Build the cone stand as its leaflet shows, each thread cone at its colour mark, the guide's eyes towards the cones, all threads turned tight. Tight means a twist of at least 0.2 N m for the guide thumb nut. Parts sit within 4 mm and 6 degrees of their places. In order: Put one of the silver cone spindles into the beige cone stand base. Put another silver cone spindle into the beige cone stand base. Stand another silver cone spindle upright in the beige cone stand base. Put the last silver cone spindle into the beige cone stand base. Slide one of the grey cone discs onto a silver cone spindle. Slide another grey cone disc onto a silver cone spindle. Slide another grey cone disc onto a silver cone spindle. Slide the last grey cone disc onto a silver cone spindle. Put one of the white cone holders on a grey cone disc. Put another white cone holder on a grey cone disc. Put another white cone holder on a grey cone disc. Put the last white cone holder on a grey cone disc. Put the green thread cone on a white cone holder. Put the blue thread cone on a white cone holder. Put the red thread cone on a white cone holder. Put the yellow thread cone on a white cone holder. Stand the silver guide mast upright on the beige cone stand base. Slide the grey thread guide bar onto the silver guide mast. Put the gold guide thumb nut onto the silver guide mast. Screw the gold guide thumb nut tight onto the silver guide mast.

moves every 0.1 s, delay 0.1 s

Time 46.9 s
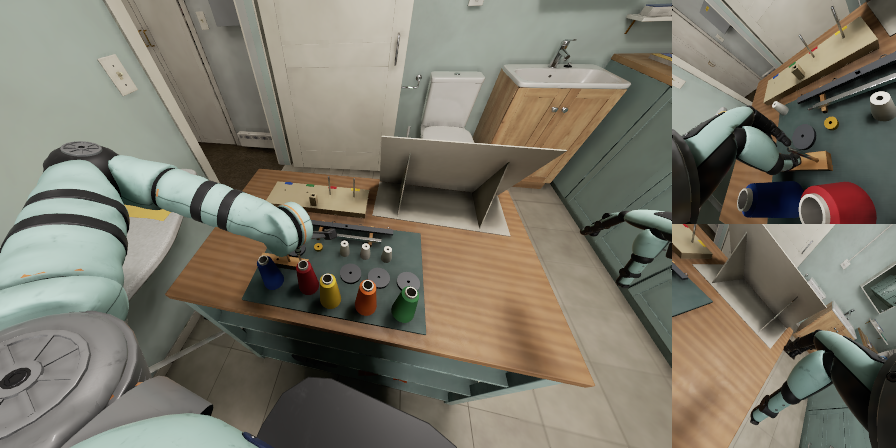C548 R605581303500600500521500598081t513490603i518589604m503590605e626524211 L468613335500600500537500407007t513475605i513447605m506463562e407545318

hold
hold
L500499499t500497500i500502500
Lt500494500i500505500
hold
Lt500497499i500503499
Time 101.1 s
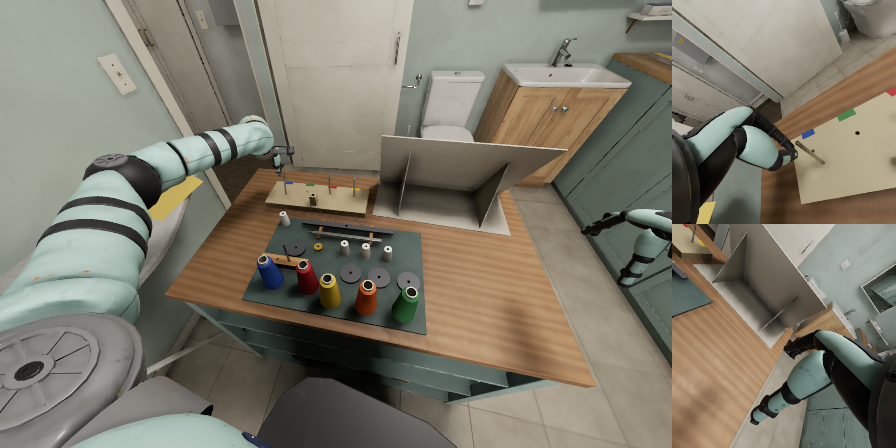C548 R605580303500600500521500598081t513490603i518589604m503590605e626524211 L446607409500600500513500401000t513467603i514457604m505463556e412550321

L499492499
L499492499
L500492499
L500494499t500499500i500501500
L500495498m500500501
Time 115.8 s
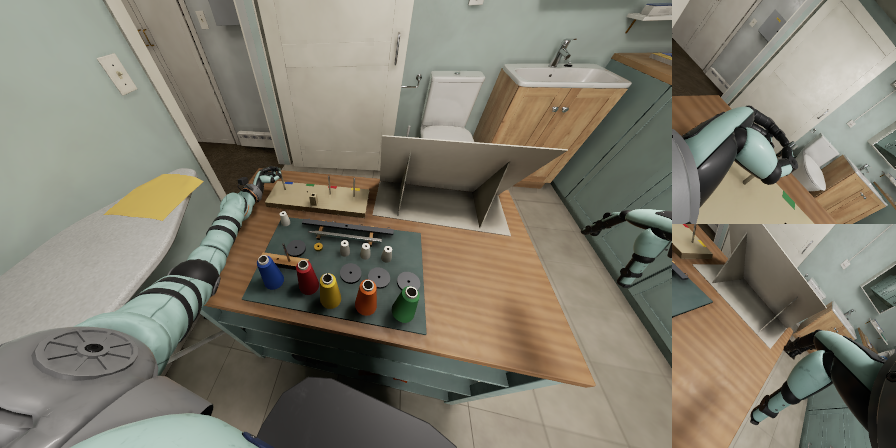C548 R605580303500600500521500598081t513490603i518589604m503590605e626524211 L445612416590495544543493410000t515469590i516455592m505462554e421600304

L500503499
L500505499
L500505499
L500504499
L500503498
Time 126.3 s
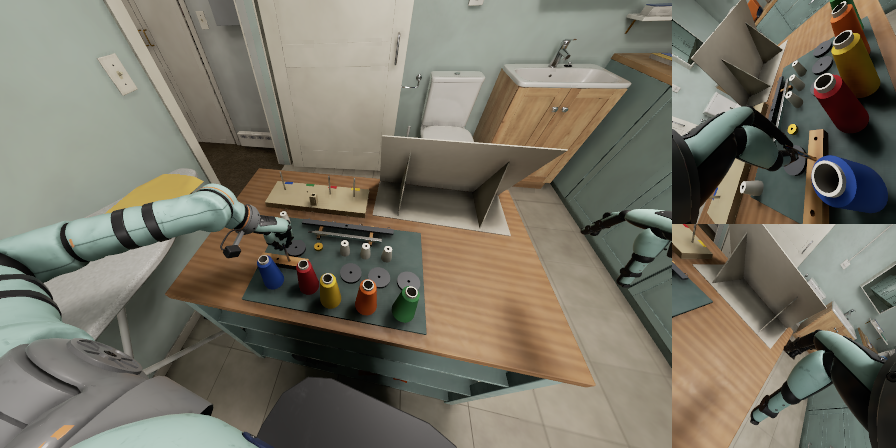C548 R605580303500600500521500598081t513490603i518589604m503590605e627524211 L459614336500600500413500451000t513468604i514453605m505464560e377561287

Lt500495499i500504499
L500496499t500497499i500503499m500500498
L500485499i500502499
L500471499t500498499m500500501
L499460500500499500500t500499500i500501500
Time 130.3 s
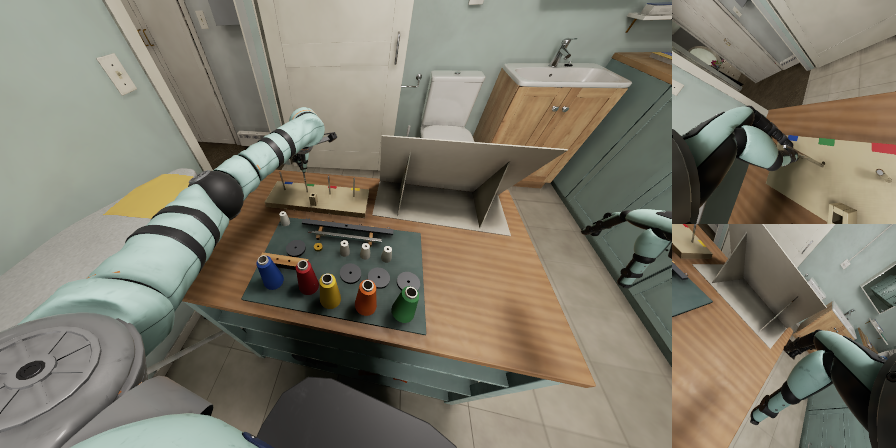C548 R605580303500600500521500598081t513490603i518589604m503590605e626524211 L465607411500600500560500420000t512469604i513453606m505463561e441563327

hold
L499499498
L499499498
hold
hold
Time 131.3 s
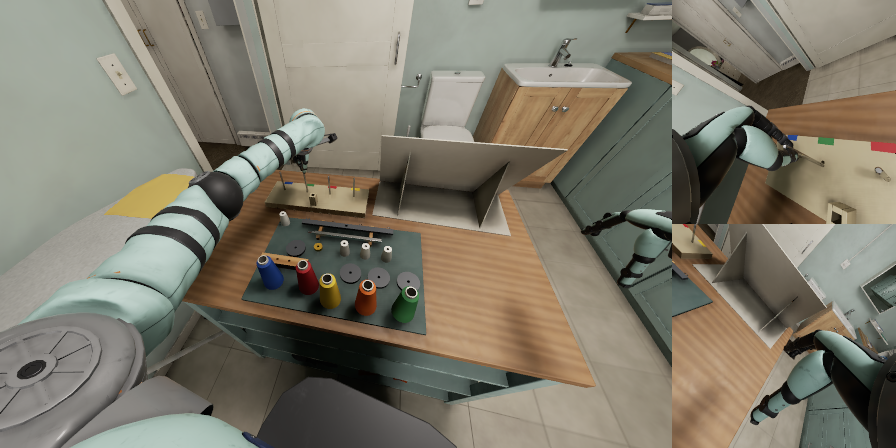C548 R605580303500600500521500598081t513490603i518589604m503590605e626524211 L465607411500600500560500420000t512469604i513453606m505463561e440564326

hold
hold
L499499499501500500500
hold
L499499498501500501500
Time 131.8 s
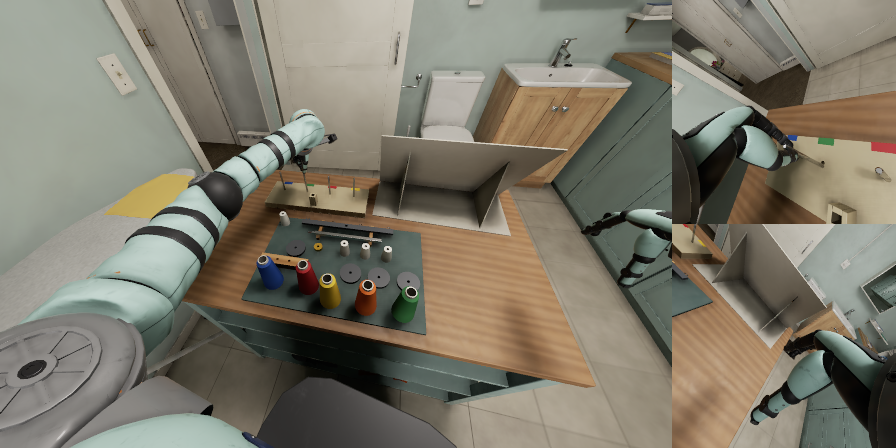C548 R605580303500600500521500598081t513490603i518589604m503590605e626524211 L465607411500600501560500420000t512469604i513453606m505463561e440564326

L499499497502500501500
L500499497503500501500
L499499498503500501500
L499499498502500501500
L500499498502500501500
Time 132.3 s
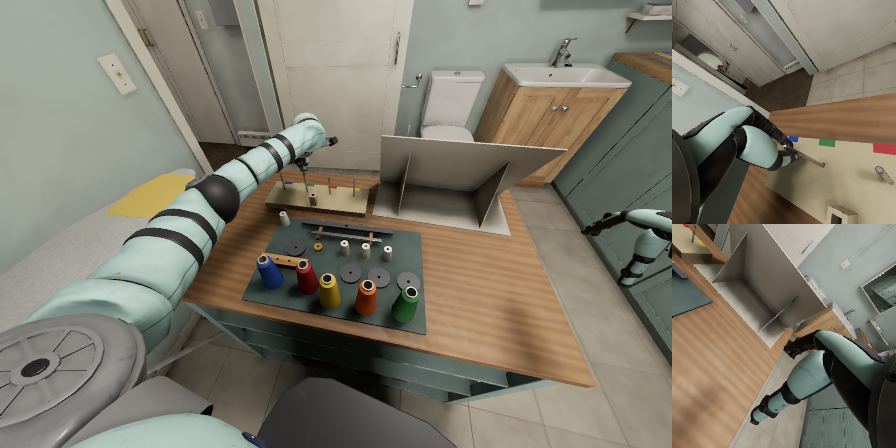C548 R605580303500600500521500598081t513490603i518589604m503590605e626524211 L465608411498600505560505420000t512469604i513453606m505463561e438565326

L500498498502500501500
hold
L499499498501500500500
hold
L500499499501500500500
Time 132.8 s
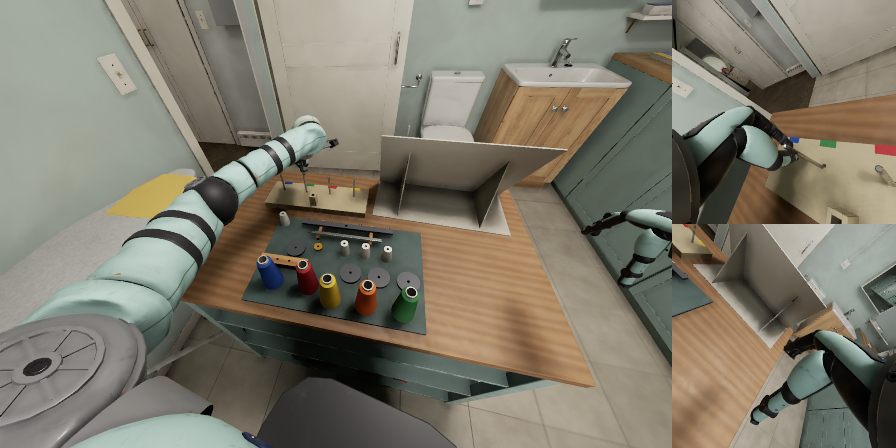C548 R605580303500600500521500598081t513490603i518589604m503590605e626524211 L465608410497600507560508420000t512469604i513453606m505463561e437566326

hold
hold
L499498498
hold
hold
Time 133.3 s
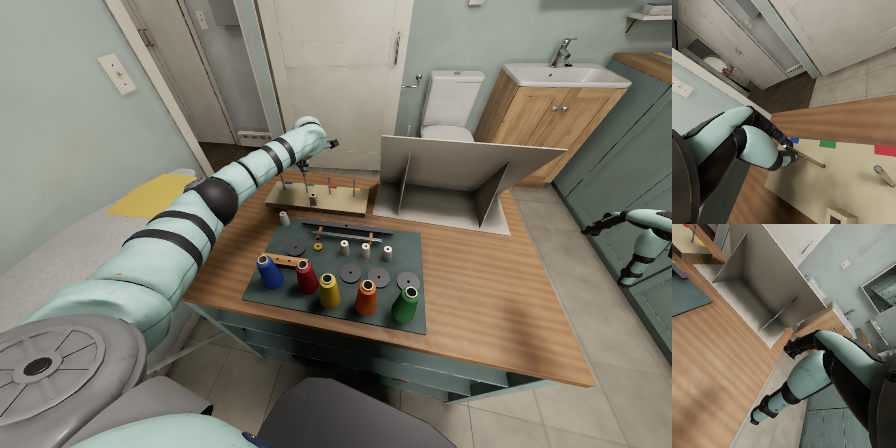C548 R605580303500600500521500598081t513490603i518589604m503590605e626524211 L465608411497600508560508420000t512469604i513453606m505463561e437566326

L499498499
L499499500
hold
hold
L499498499
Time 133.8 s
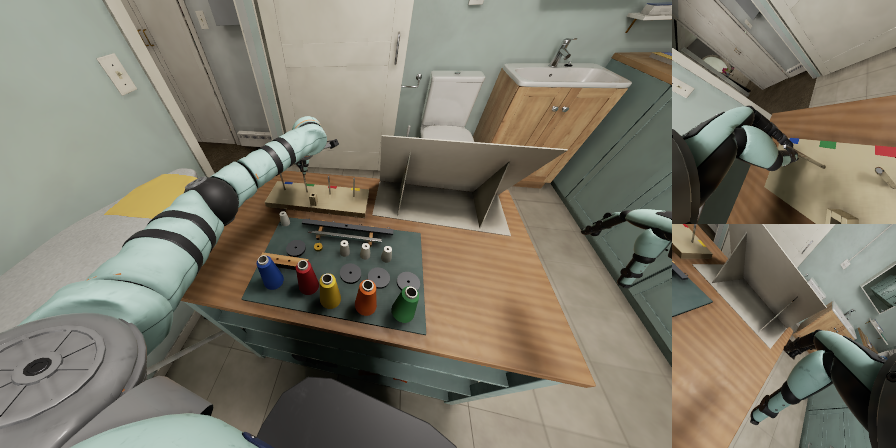C548 R605580303500600500521500598081t513490603i518589604m503590605e626524211 L465608411497600508560508420000t512469604i513453606m505463561e437566326

L498499500
hold
hold
L500498498
hold
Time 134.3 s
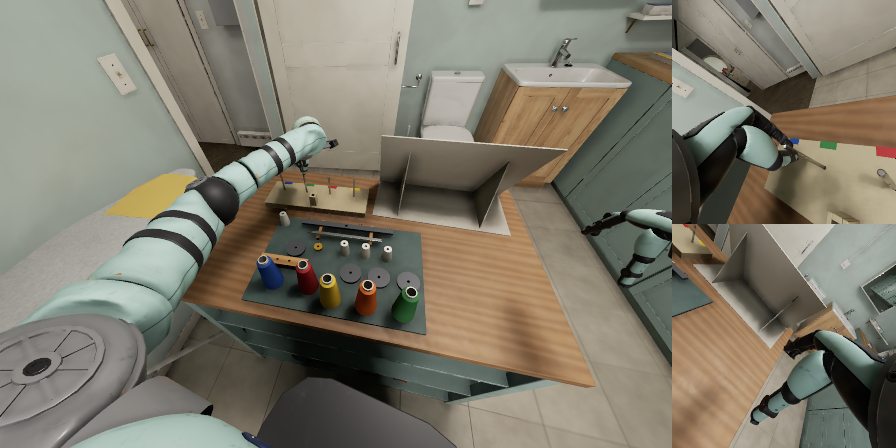C548 R605580303500600500521500598081t513490603i518589604m503590605e626524211 L464608411497600508560508420000t512469604i513453606m505463561e438566326

hold
hold
L499499499
hold
L499500498
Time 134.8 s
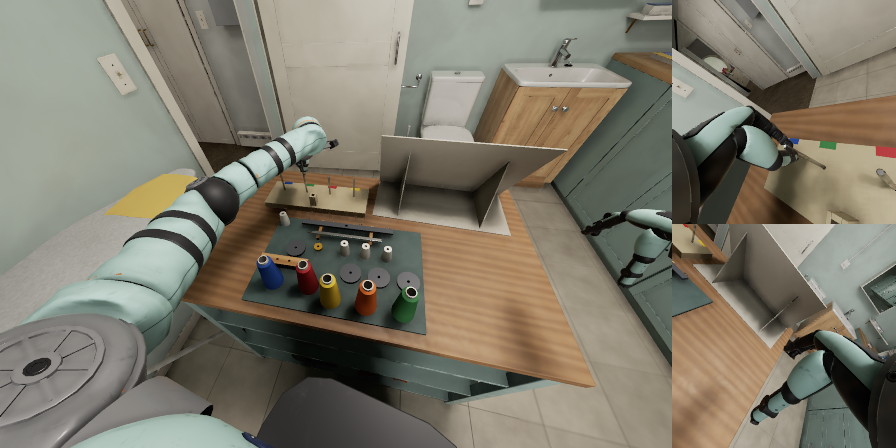C548 R605580303500600500521500598081t513490603i518589604m503590605e626524211 L464609411497600508560508420000t512469604i513453606m505463561e438566326

hold
L499500499
L500500499
L500500498
L499500498
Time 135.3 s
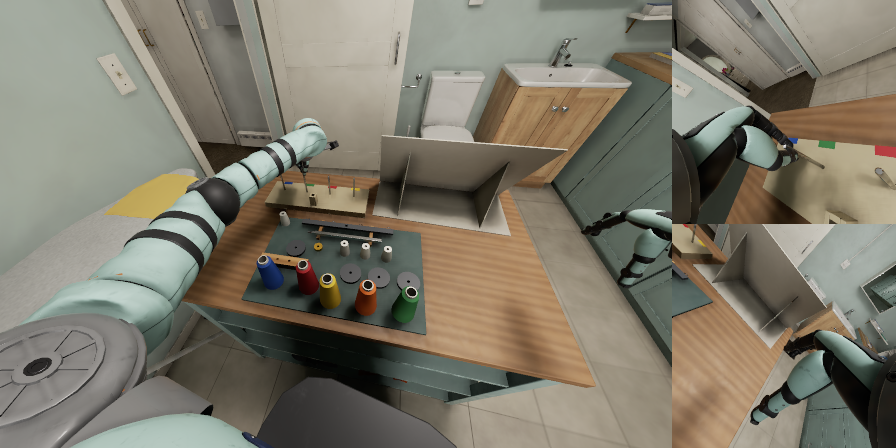C548 R605580303500600500521500598081t513490603i518589604m503590605e626524211 L465610411497600508560508420000t512469604i513453606m505463561e438566326

hold
L499499499
hold
hold
L500501498
L500504497
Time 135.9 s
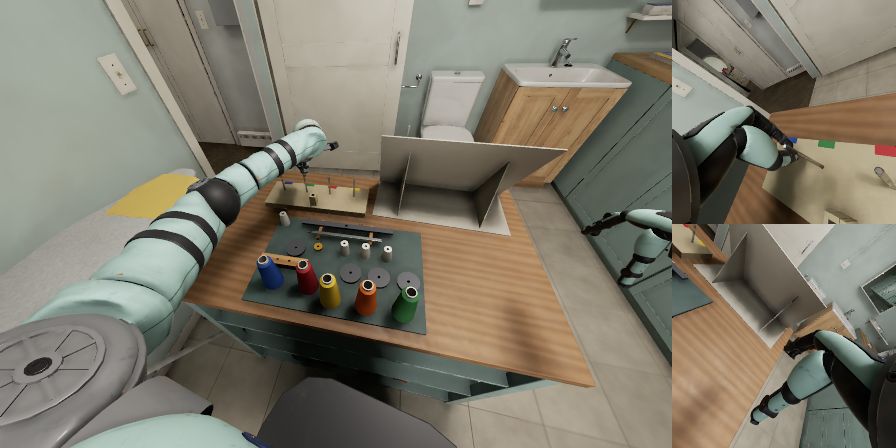C548 R605580303500600500521500598081t513490603i518589604m503590605e626524211 L464610411497600508560508420000t512469604i513453606m505463561e438567326

L500505497
L500505498
L499505498
L499503498
hold
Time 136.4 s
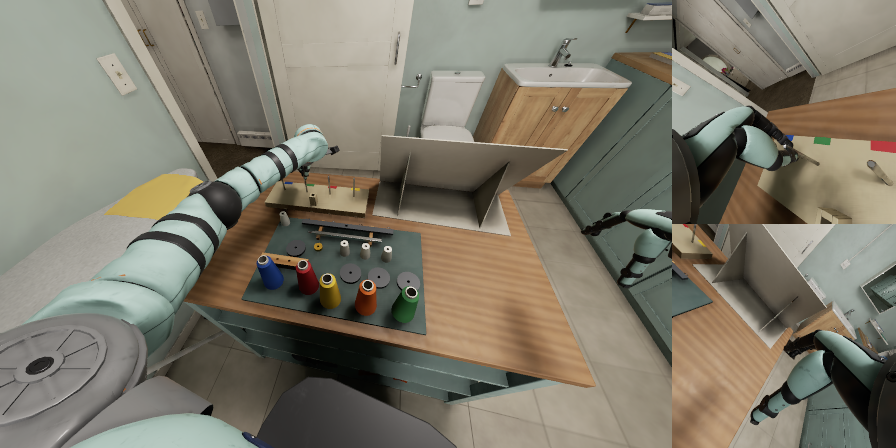C548 R605580303500600500521500598081t513490603i518589604m503590605e626524211 L465614411497600508560508420000t512469604i513453606m505463561e438568325

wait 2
Lt500503501i500495501m500500504
Lt500516502i499485502m499497519
Lt500528502i500470501m498479537
Lt501533499i504468499m498459537
Lt501528497i504476497m499452523
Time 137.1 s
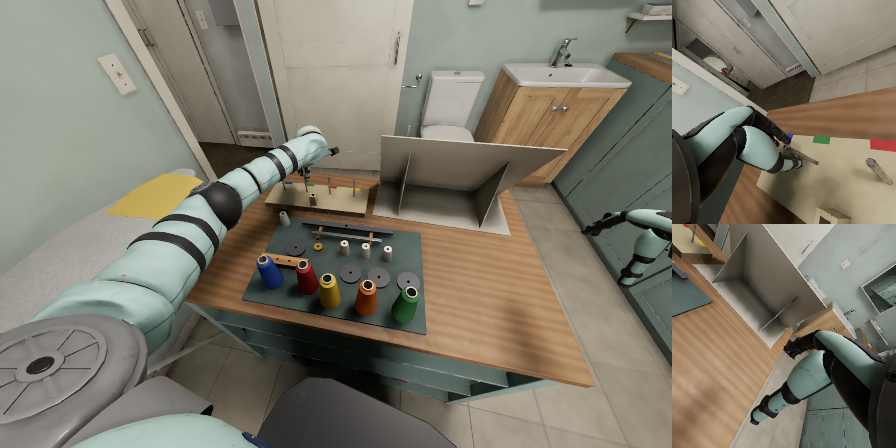C548 R605580303500600500521500598081t513490603i518589604m503590605e626524211 L465614411497600508560508420034t512489607i513430608m504454591e438568325

Li504486497
Lt500508498m500484500
Lm500494500
hold
L499497498
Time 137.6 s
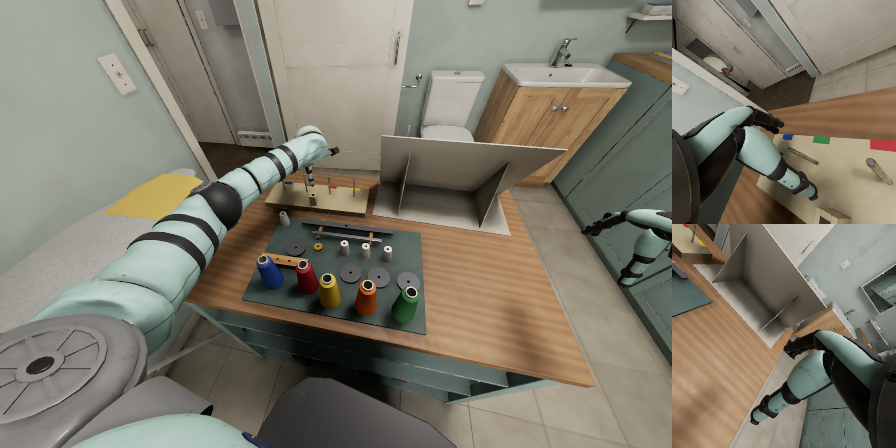C548 R605580303500600500521500598081t513490603i518589604m503590605e626524211 L465614411497600508560508420080t513510603i518411604m503411605e438568325

L499485498
L499473496t500498501i500503501m500503500
L499473483499500500500t500492501i500508501m500508500
L498480467t500496501i500505501m501500500e472500496
L496494458498500499500t500494502i500502501m500501500
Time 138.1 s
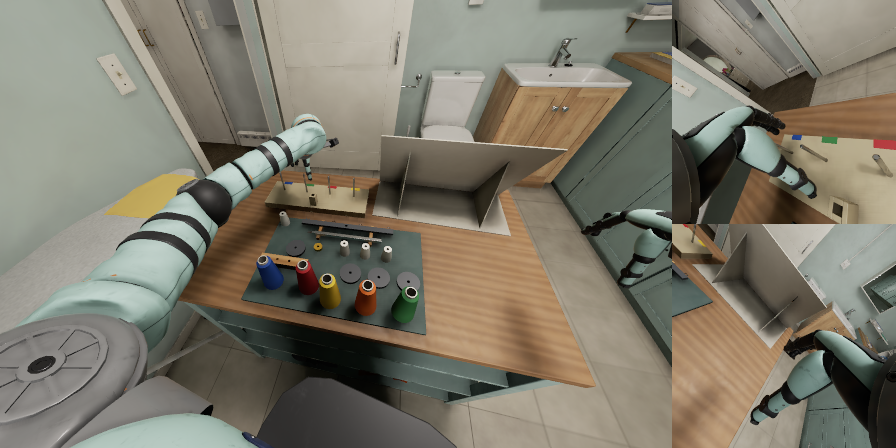C548 R605580303500600500521500598081t513490603i518589604m503590605e626524211 L464604403496600508560508420077t513506604i518418606m503415606e430567324

L496508453t500498501i500503500m500504500
L497513451497500499500t500497500m500504500
L497514451497500499500i500502499m500504500
L497515451497499499500i500501499m500504500
L497515451496499499500t500498500
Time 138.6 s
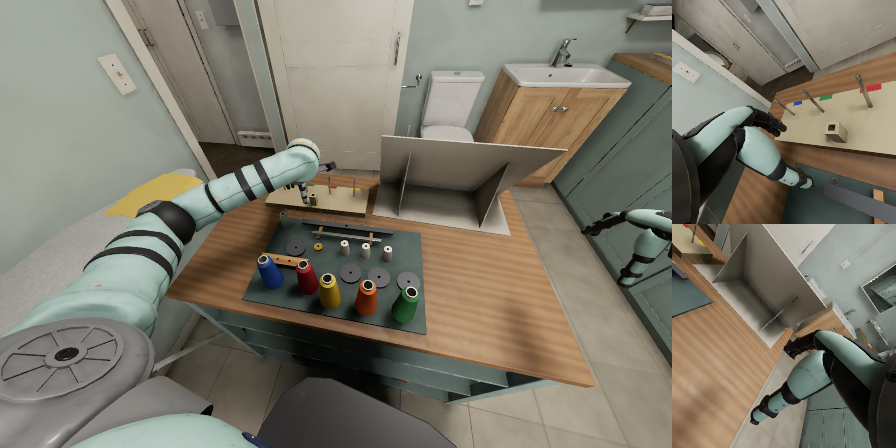C548 R605580303500600500521500598081t513490603i518589604m503590605e626524211 L463611377499600505560505420069t513502605i518421605m503419606e413574317

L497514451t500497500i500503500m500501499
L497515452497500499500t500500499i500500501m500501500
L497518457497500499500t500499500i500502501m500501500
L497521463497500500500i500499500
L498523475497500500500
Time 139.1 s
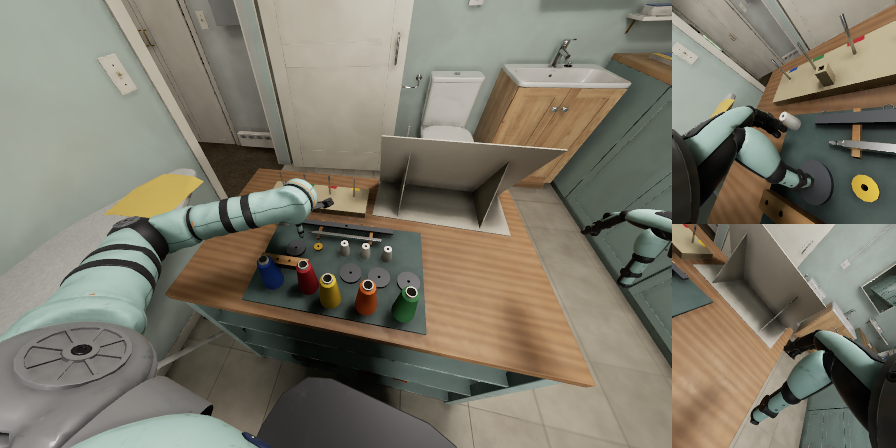C548 R605580303500600500521500598081t513490603i518589604m503590605e626524211 L462620353500600502559502420065t513500605i518423606m503422605e404577311

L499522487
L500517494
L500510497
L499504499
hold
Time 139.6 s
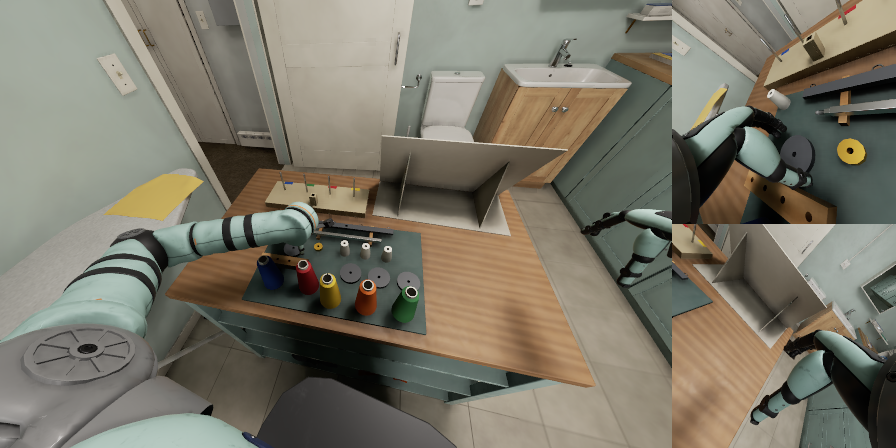C548 R605580303500600500521500598081t513490603i518589604m503590605e626524211 L462629350500600500560500420065t513499605i518421605m503422605e404581309

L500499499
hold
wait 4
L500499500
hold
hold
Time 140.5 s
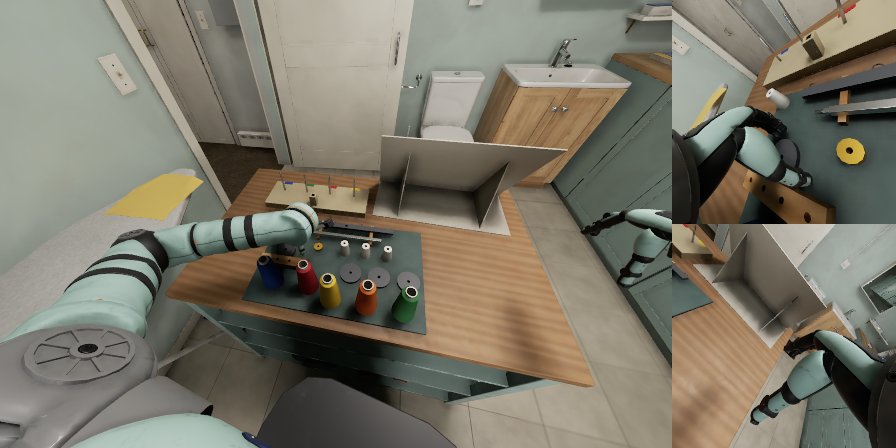C548 R605580303500600500521500598081t513490603i518589604m503590605e626524211 L462629350500600500560500420065t513499605i518421605m503422605e404581309

hold
L499483499
L499470499500501500500
L499475499500507500500
L498486499500514500500
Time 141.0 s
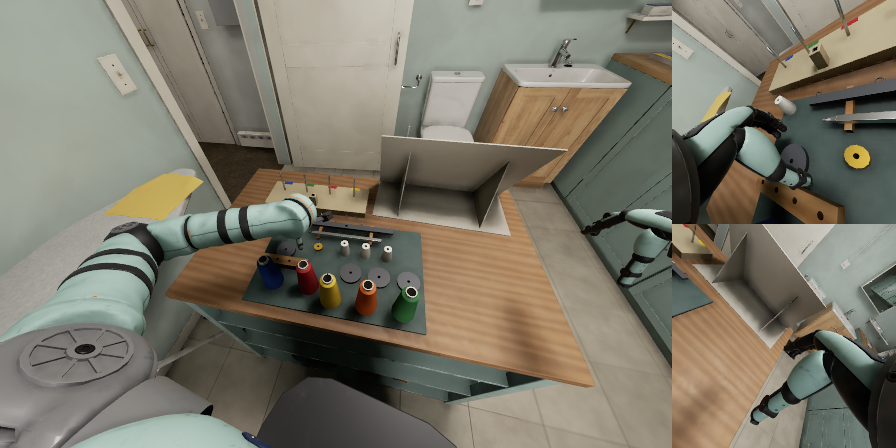C548 R605580303500600500521500598081t513490603i518589604m503590605e626524211 L462621350500600500556500417065t513499605i518421605m503422605e403577310

L497492499500517500500
L497496498500518500500
L497497498500518500500
L497497499500518500500
L497498499500518500500
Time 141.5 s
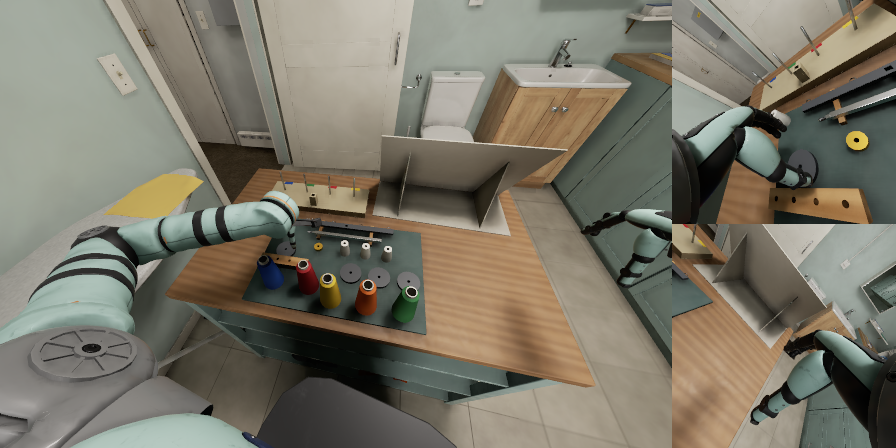C548 R605580303500600500521500598081t513490603i518589604m503590605e626524211 L461619350500600500524500403065t513499605i518421605m503422605e394574304

L497498499500518499500
L497498498500518499500
L497499498500518500500
L497499499500517500500
L497499499500517499500
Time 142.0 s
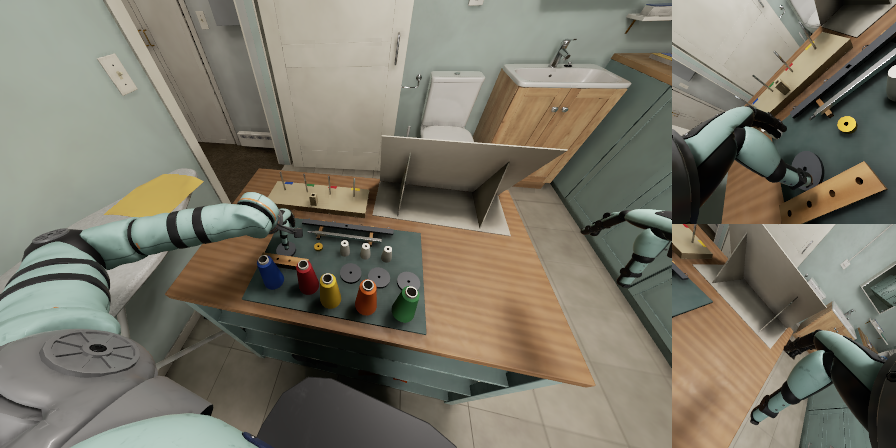C548 R605580303500600500521500598081t513490603i518589604m503590605e627524211 L459619350500600500490500401065t513499605i518421605m503422605e387568299

L498499499500518499500
L498499499500518500500
L497499498500517500500
L497499498500517500500
L497499498500518500500
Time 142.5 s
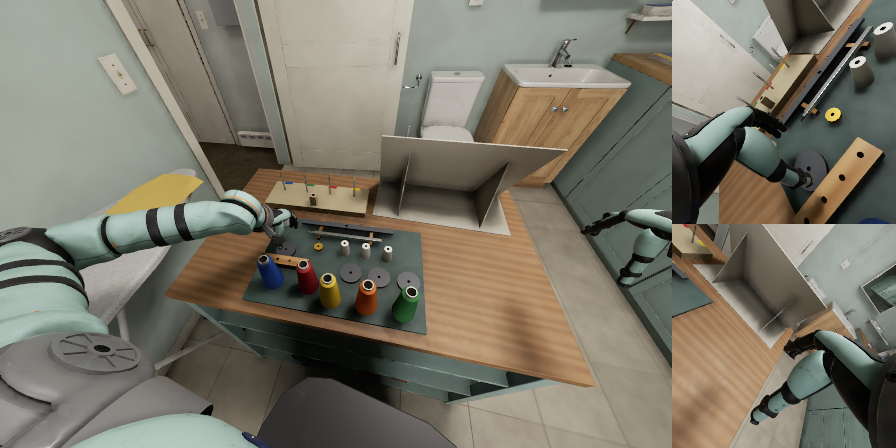C548 R605580303500600500521500598081t513490603i518589604m503590605e627524211 L458619349500600500457500410065t513499605i518421605m503422605e382562295

L497499499500518499500
L497499499500518499500
L497499499500518500500
L497499499500517500500
L498499498500518500500
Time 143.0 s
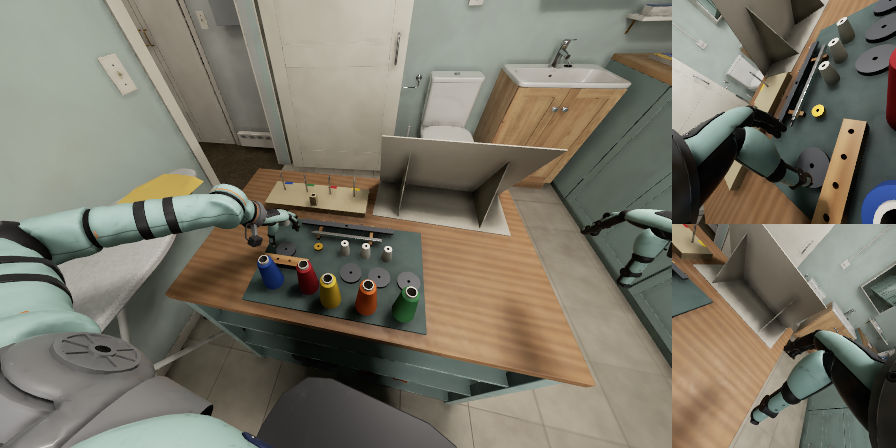C548 R605580303500600500521500598081t513490603i518589604m503590605e627524211 L457619349500600500429500430065t513499605i518421605m503422605e381556293

L498499498500518500500
L497499499500518500500
L497500499500518500500
L497500498500518500500
L497501498500518500500
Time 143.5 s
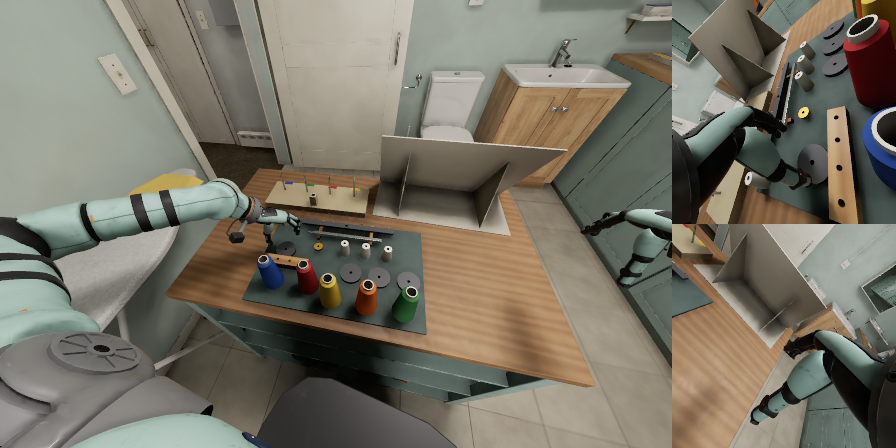C548 R605580303500600500521500598081t513490603i518589604m503590605e627524211 L455620349500600500409500458065t513499605i518421605m503422605e381556294

L498501499500518500500
L499502499500517500500
L498505498500515500500
L498512498500511500500
L499517499500505500500
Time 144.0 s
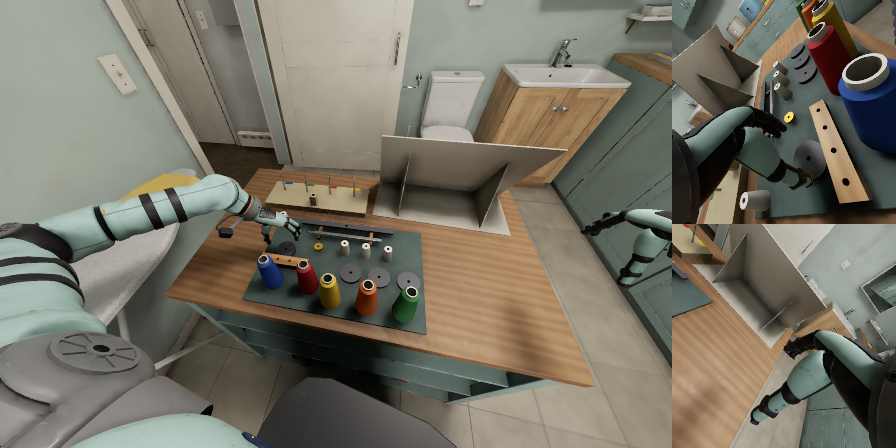C548 R605580303500600500521500598081t513490603i518589604m503590605e627524211 L454623348501600499401500487065t513499605i518421605m503422605e383563296

L499515499
L500510499
L500504499
L500500499
hold
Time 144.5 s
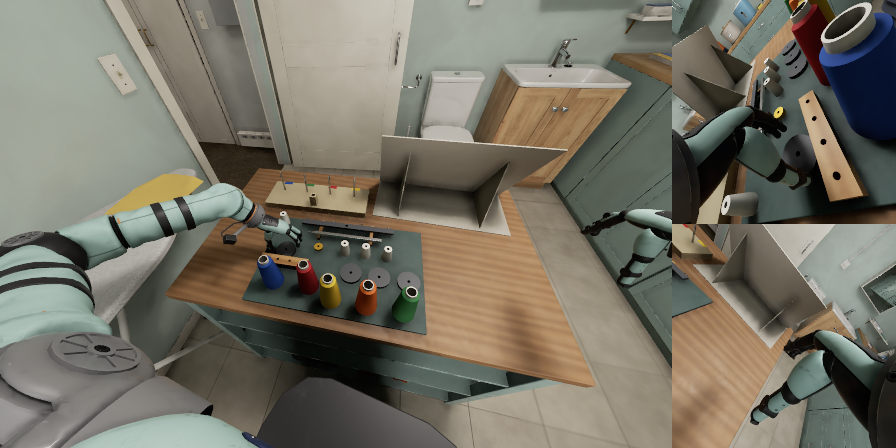C548 R605580303500600500521500598081t513490603i518589604m503590605e627524211 L454629348500600499401500488065t513499605i518421605m503422605e384566296

hold
L500499499501501500500
hold
L500498499500500500500
hold
L499499499
L499504498
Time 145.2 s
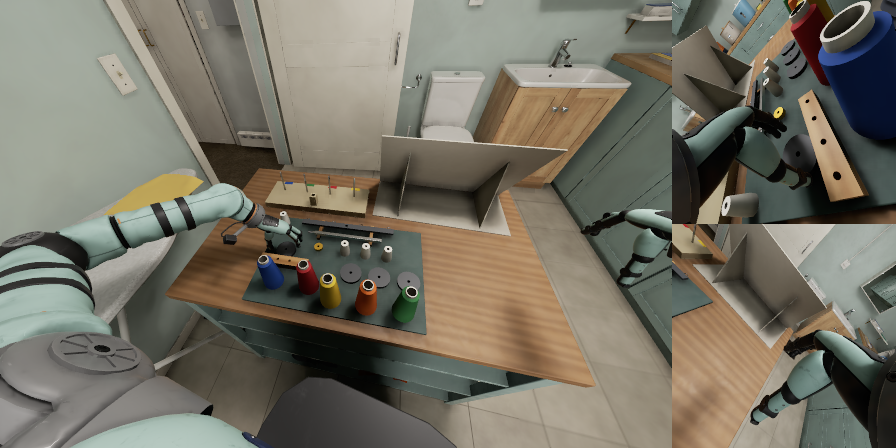C548 R605580303500600500521500598081t513490603i518589604m503590605e627524211 L454629348500600500401500488065t513499605i518421605m503422605e384566296

L500508498
L500509499500500501500
L500507499
L500503499
hold
